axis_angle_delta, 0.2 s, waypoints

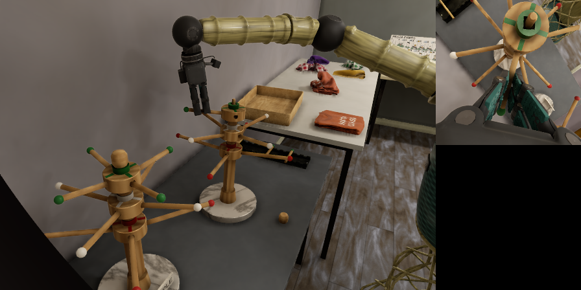R 838 134 397, -12 -11 -99, -65 76 0, 10. Camera 330 903 756, 44 -76 -47, -86 -51 2

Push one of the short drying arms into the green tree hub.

position: -0.7 -0.6 -0.1; rotation: -0.26 0.87 -0.41 0.2; gripper: 0.0
